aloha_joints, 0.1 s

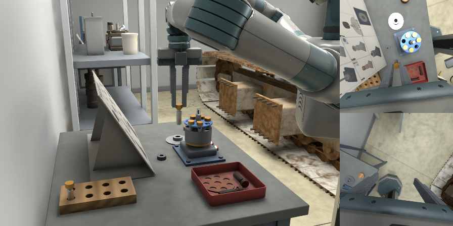R joints 144 69 -110 106 -62 114 -100, 441 -458 333, 0 0 -100, -64 -77 0, 128. L joints 121 44 -102 117 114 -89 2, 503 207 211, 0 1 -100, -93 -37 -1, 21. Torso joints 641. Base. Camera 291 1117 470, 24 -92 -30, -97 -25 -1
[2.119, 0.761, -1.784, 2.033, 1.989, -1.562, 0.036, 0.16, 2.522, 1.197, -1.921, 1.844, -1.090, 1.992, -1.752, 1.00, 0.641, 0.000, 0.000, 0.000]

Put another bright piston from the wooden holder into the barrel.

[2.092, 0.628, -1.730, 2.030, 2.008, -1.527, -0.050, 0.09, 2.522, 1.198, -1.921, 1.844, -1.089, 1.992, -1.752, 1.00, 0.641, 0.000, 0.000, 0.000]
